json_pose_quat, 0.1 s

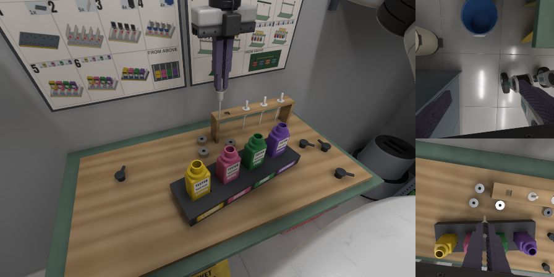R 516 -319 283, 1 -1 -100, -18 -98 1, 7. L 250 360 98, 0 0 -100, 0 -100 0, 128. Base. Head -32 42. Camera 141 -45 507, 63 -40 -67, -53 -85 0
{"right": {"position": [0.516, -0.319, 0.283], "rotation": [0.004, 0.996, -0.090, 0.006], "gripper": 0.007}, "left": {"position": [0.250, 0.360, 0.098], "rotation": [0.000, 1.000, 0.000, 0.000], "gripper": 0.128}, "base": [0.000, 0.000, 0.000], "head": [-0.559, 0.729]}

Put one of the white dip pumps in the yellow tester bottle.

{"right": {"position": [0.483, -0.277, 0.291], "rotation": [0.000, 0.996, -0.090, 0.001], "gripper": 0.000}}
